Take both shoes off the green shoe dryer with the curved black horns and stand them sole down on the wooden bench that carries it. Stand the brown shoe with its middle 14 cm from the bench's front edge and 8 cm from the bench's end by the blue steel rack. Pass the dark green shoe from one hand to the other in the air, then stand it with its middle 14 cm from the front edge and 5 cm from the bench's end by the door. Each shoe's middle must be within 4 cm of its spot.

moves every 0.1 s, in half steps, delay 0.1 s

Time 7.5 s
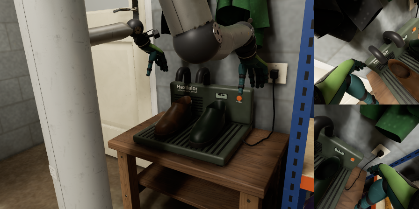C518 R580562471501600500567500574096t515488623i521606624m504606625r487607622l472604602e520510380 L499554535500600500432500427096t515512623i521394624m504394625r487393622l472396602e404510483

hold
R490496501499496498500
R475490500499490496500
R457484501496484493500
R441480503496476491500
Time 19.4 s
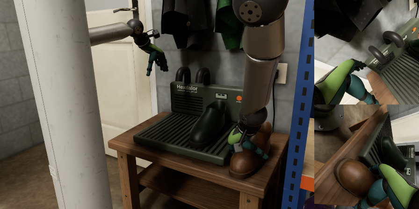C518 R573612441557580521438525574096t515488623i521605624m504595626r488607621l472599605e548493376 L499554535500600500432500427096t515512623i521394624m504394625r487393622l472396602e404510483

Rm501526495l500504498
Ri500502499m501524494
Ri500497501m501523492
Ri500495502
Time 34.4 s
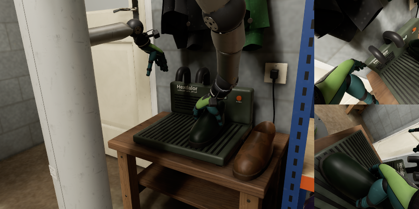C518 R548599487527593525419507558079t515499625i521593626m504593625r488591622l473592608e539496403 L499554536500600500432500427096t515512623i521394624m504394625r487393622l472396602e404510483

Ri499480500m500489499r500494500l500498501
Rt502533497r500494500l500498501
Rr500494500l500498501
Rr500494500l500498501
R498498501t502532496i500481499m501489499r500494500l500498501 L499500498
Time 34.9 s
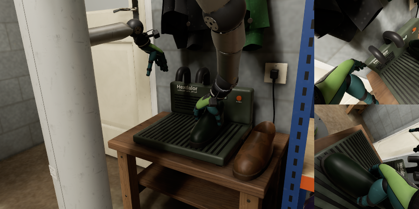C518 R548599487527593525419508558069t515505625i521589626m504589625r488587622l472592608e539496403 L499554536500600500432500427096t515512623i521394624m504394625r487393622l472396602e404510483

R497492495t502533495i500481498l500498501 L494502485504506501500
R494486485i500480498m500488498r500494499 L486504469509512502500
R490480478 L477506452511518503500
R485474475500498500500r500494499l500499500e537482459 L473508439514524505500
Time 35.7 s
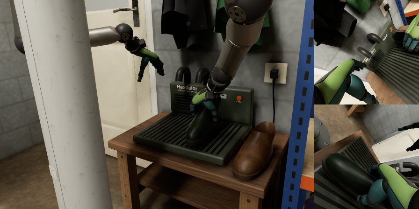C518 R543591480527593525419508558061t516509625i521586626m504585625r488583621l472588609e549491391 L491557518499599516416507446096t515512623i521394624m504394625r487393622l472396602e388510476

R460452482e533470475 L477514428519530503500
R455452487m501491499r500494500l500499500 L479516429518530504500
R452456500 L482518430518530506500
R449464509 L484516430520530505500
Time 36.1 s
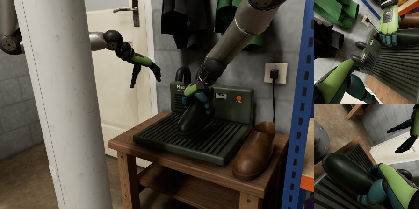C518 R534581476526593526418507557061t516509625i521585626m504585625r488583621l472587609e556485385 L486560503501595530406511468096t515512623i521394624m504394625r487393622l472396602e378508471

R445470521 L486518431520532505500
R443476527 L487518435518532506500
R448480530t498530495l500499500 L490518439518530506500
R450484532 L492518438519530503500
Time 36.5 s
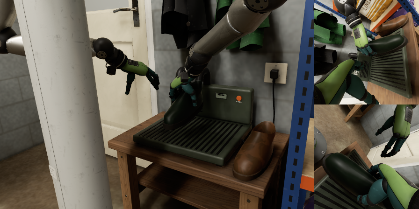C518 R523574480526593525418507557061t516509625i521585626m504584625r488583622l472586609e554487386 L483563488506590543401510493096t515512623i521394624m504394625r487393622l472396602e372506467

R454488531 L496520437519530503500
R460492529 L496520439518530506500
R467494525 L500520438518530506500
R475496521 L503524439520530505500
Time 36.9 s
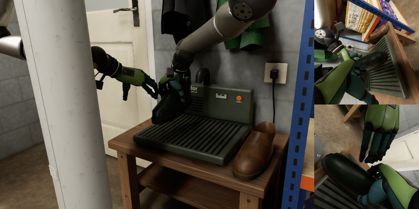C518 R513572486526593525418507557061t516509625i521585626m504585625r488583622l472585609e549491391 L482567475515583554402506517096t515512623i521394624m504394625r487393622l472396602e369506463

R481496515 L505524439518530504500e508504498
R487496512 L506522443518530504500
R493498504 L508520452516526504500
L510518458514522505500
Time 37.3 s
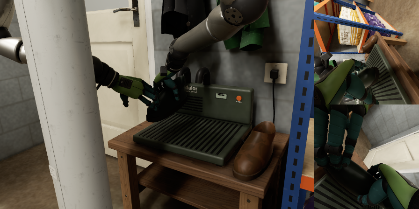C518 R509572490526593525418507557061t516509625i521585626m504585625r488583622l472585609e547493394 L483571462525575561408499539096t515512623i521394624m504394625r487393622l472396602e370506462

L508512469511518503500
R500498500 L505508480506512500500
L501504489502506499500
hold
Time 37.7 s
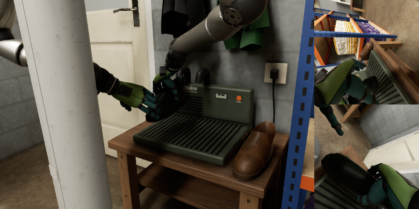C518 R508572490526593525418507557061t516509625i521585626m504585625r488583622l472585609e546493395 L485574455532570563414494551096t515512623i521394624m504394625r487393622l472396602e373507461

Rt498530494r501494500l500499500
hold
L501502504
L509502512502498499500
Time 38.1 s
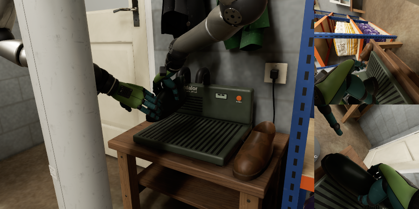C518 R508572490526593526418507557061t515509625i521585626m504585625r488583622l472584609e546493395 L485574455533570563415494552096t515512623i521394624m504394625r487393622l472396602e373507461

L519504524
L530506536502498501500
L537508546504498499500
L541508553502498499500
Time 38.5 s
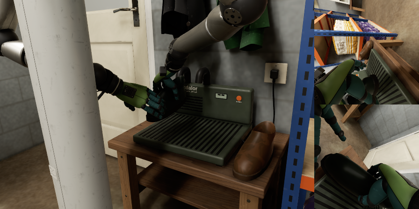C518 R508572490526593525418507557061t515509624i521585626m504585625r488583622l472584609e546493395 L488575460532569564414493550096t515512623i521394624m504394625r487393622l472396602e376509463

L542508557
L537508552
L528506544
L521504534
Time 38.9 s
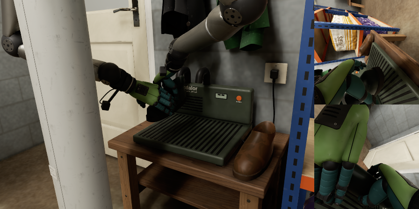C518 R508572490526593525418507557061t514509624i521585626m504585625r488583622l472584609e546493395 L497577471532569565414492550096t515512623i521394624m504394625r487393622l472396602e384511470

L515504525
L507502511
hold
L500500500
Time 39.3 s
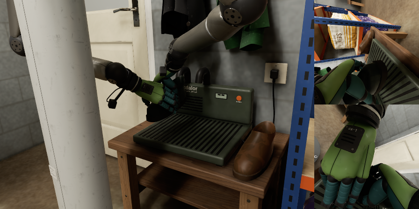C518 R508572490526593525418507557061t514509624i521585626m504585625r488583622l472584609e546493395 L501578477531569565414492550096t515512623i521394624m504394625r487393622l472396602e388511473

Lt500496501i500505501m500505500r500505500l500503502
hold
Rt500530495l500499500 Li500505501m500505500r500505500l500503502
Lt500494500i500506500m500505500r500505500l500504502
Lt500494500m500505500r500505500
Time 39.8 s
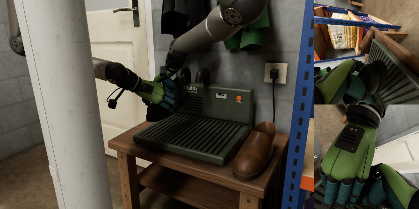C518 R508572490526593526418507557061t515509624i521585626m504585625r488583622l472584609e546493395 L501578477532569565414492550094t515508624i521400625m504399625r488398622l472399604e388511473

Lt500494500i500504500m500505500r500505500l500503502
Lt500494500i500505500m500505500r500505500
Lt500494500i500505500m500505500r500505500l500502501
Lt500494500m500505500r500505500l501505502
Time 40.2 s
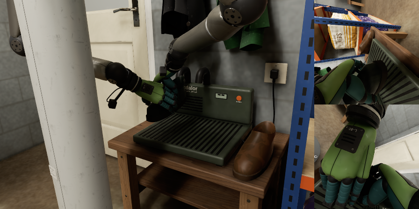C518 R508572490526593526418507557061t515509624i521585626m504585625r488583622l472583609e546493395 L501578477532569565414492550081t515501624i521406625m504404625r488404622l472403606e388511473

Lt500494500i500505500m500505500r500505500l500505502
Lt500494500i500505500m500505500r500505500l500505502
Lt500494500i500505500m500505500r500505500l500505501
Lt499500500i500505500m500505500r500505500l500505500
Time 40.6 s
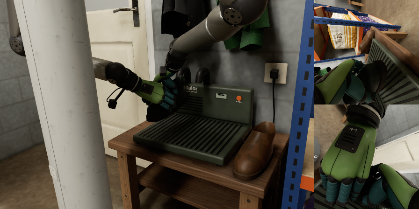C518 R508572490526593525418507557061t514509624i521585626m504585625r488583622l472583609e546493395 L501578477532569565414492550068t515495624i521412625m504411625r488410622l472410609e388511473

Rt501530495m500492499 Li500501500m500505500r500505500l500504500
Lt500499500m499500500r500505500l500504500
Lt501484500i500505500m500502500r500504500
Lt502470497i500513499m500504499
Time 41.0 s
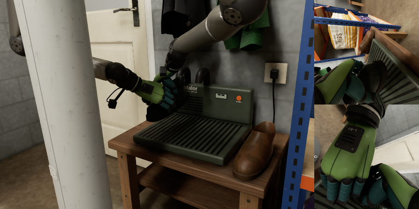C518 R508572490526593526418507557060t515509625i521585626m504585625r488583622l472583609e546493395 L501578477532569565414493550066t515496624i521415625m504415625r488416622l473415609e388511473

Lt503461493i500518498m500509498r500504500
Lt502464493i500518498m500510498r500505500
Lt502465492i499521497m500512498l500502500
Rt503535492i499479497m500486498r500494499l500499500 Lt501466493r500506499
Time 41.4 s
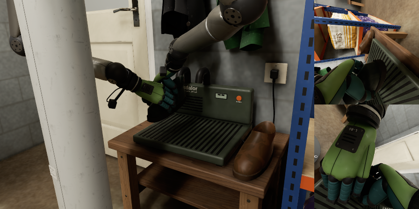C518 R508572490526593525418507557058t514510624i521583626m504583625r488582622l472583609e546493395 L501578477531569565414492550059t516489624i521415625m504415625r487416622l473417609e388511473

hold
hold
R500500500t501518498i500490499m500494499r500497500
Rt499500500i500501500m500501500r500501500l500501500
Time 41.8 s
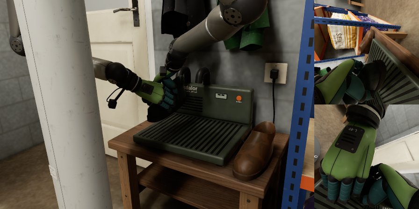C518 R508572490526593525418507557056t514511624i521582626m504582625r488581622l472582609e546493395 L501578477531569565414492550058t516489624i520417625m503416625r487417621l473419609e388511473

Rt500499500i500502500m500502500r500502500l500502500
Rt500499500i500502500m500502500r500503500l500503500
Rt500499500i500502500m500502500r500503500
R500500500t500498500i500502500m500503500r500503500
